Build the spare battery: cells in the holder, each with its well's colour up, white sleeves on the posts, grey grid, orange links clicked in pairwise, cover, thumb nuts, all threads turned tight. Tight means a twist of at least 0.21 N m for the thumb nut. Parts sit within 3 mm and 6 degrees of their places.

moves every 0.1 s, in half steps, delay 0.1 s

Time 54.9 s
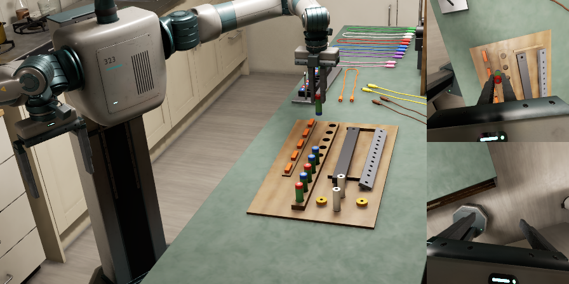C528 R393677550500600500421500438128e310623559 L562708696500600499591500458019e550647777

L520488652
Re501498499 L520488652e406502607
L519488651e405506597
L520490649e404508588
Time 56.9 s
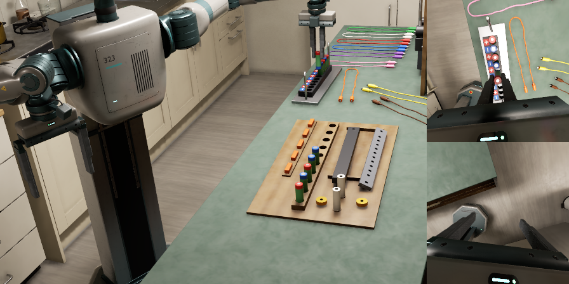C528 R393677550500600500421500438128e310623559 L577713800499600500591501458019e496649823

L497528503
hold
hold
L497500500
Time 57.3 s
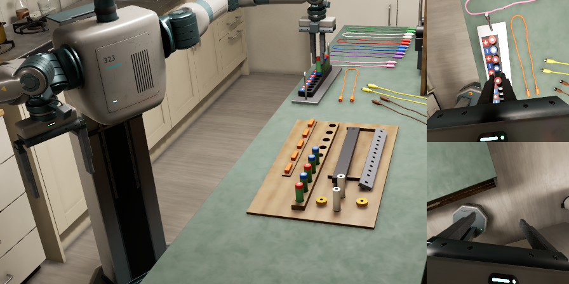C528 R393677550500600500421500438128e310623559 L577718801500600500591500458019e496651823

hold
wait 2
L497502500
L497508500
L497514500
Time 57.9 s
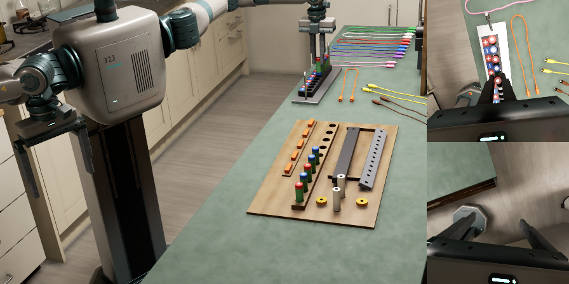C528 R393677550500600500421500438128e310623559 L577719801500600500591500458019e496651823

L499518501
L499522501e497514500
L499526501
L497526500
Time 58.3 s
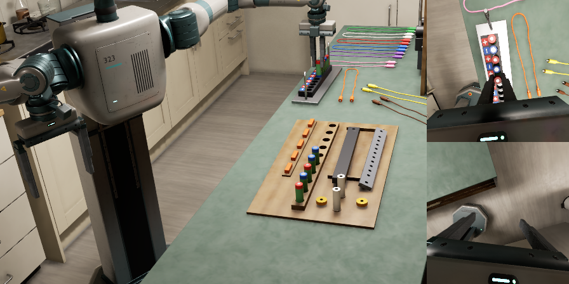C528 R393677550500600500421500438128e310623559 L577722801500600500591500458019e496651823

L497522500
L497514500
hold
hold
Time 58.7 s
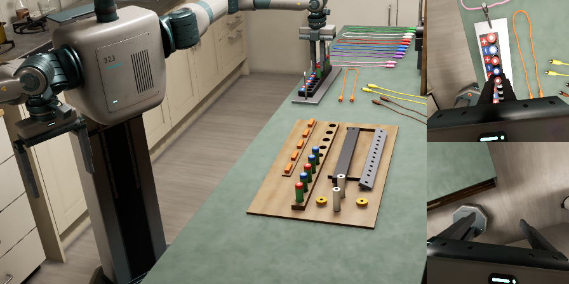C528 R393677550500600500421500438128e310623559 L577726801499600500591500458019e496653823

hold
hold
L499498499499500499515
hold
hold
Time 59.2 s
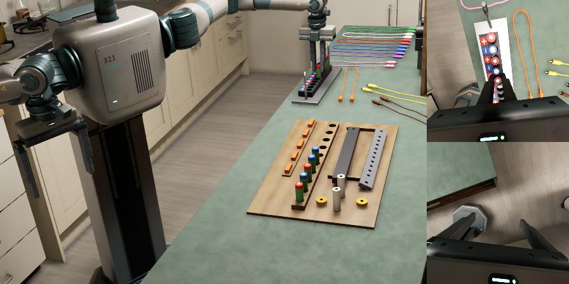C528 R393677550500600500421500438128e310623559 L577726801500600500591500458033e496653823

L499498501
L499490501
L499476501
L497454500
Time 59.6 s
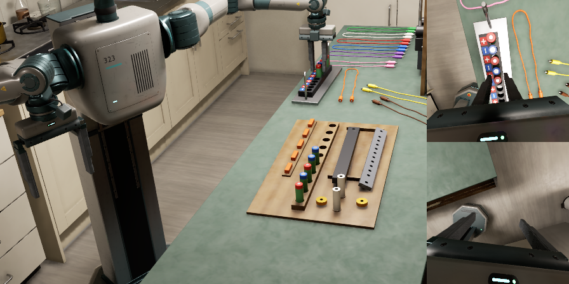C528 R393677550500600500421500438128e310623559 L577725801500600499591500458034e495653823

L497430500e499484501
L496416490e503482500
L492412470e507480498
L487422441e517484494
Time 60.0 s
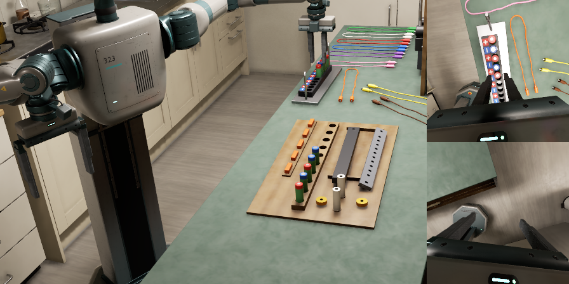C528 R393677550500600500421500438128e310623559 L577715800500600499591499458034e495651824

L482436408
L479454383
L476472366
L473484358e548498479
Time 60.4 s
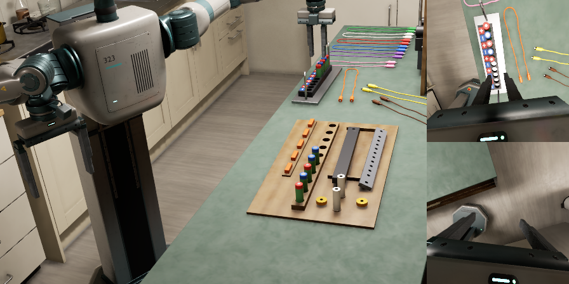C528 R393677550500600500421500438128e310623559 L575706786500600500591500458034e498648823

L470492355e555500475
L471496354e563504469
L471496354e573498462
L471496354e580496454
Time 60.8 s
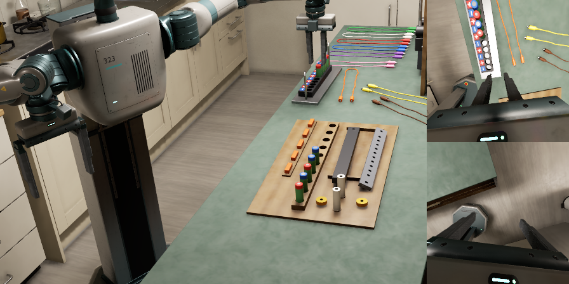C528 R393677550500600500421500438128e310623559 L571704763501600500591500458034e506648819

L471496354e585494446
L471496354e592496439
L473498355
L471498354
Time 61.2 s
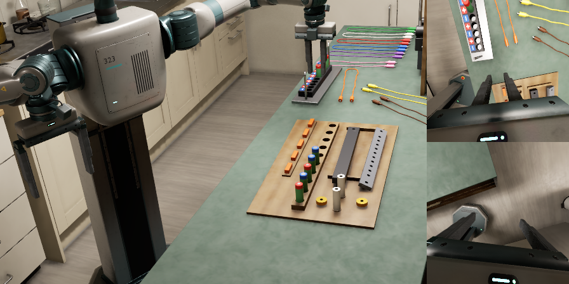C528 R393677550500600500421500438128e310623559 L567704739500600500591500458034e519647811

L473498352
L473496352
L473496352
L471496354
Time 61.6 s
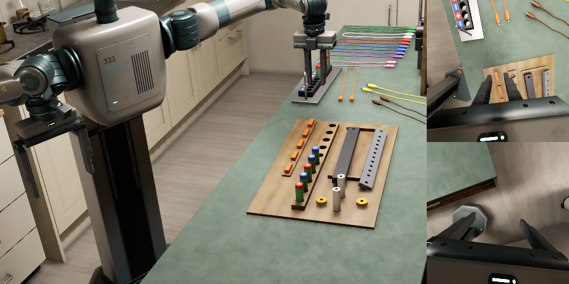C528 R393677550500600500421500438128e310623559 L563704716500600500591500458034e534646798

L471498354
L471496354
Re501500499 L473496355e579494362
L473496355
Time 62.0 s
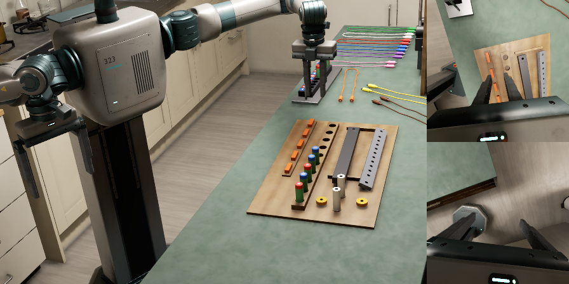C528 R393677549500600500421500438128e310623559 L559704693500600500591500458034e549646779

L474496353
L473498352
L473500352
L471508356
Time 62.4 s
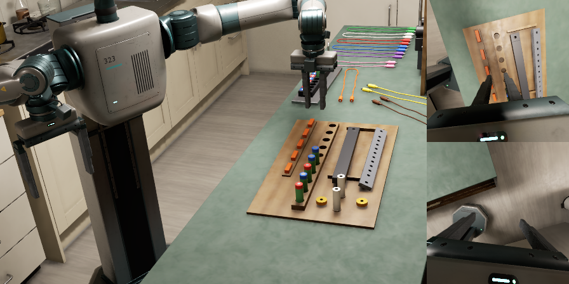C528 R393677549500600500421500438128e310623559 L555704669500600500591500458034e560645757

L474520362e525506355
L476538380e517510372
L482554406
L489560439
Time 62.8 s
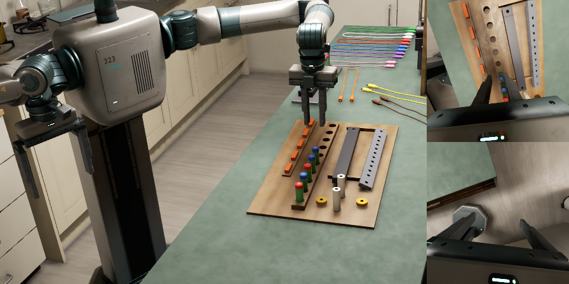C528 R393677549500600500421500438128e310623559 L552707648500600500591500458034e565646734

L494556469
L497544489
hold
hold
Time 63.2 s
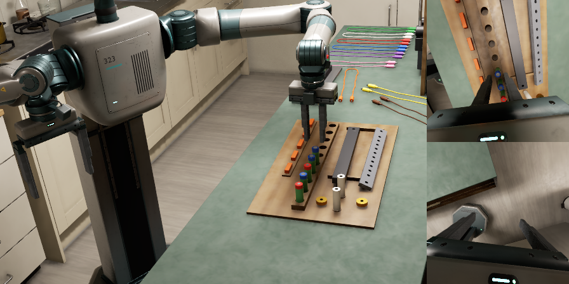C528 R393677549500600500421500438128e310623559 L551716642500600500591500458034e565649726

L499502501500500500500
L499500501
hold
hold
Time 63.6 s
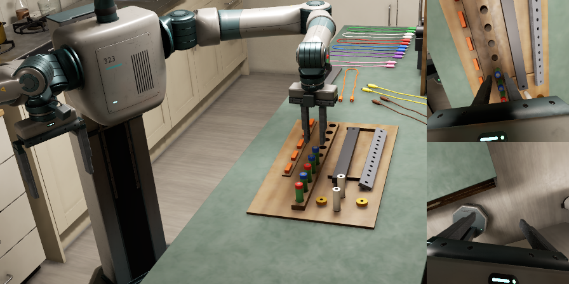C528 R393677549500600500421500438128e310623559 L551717642500600500591500458034e565650726

hold
L499510501
L499524501
L499540501
L500550503
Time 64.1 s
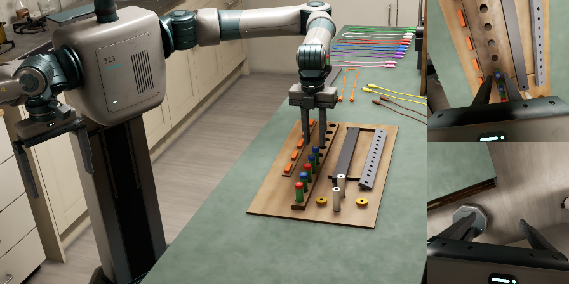C528 R393677549500600500421500438128e310623559 L550719642500600500591500458034e565651726

L500548503
L500538503
L499522501
hold
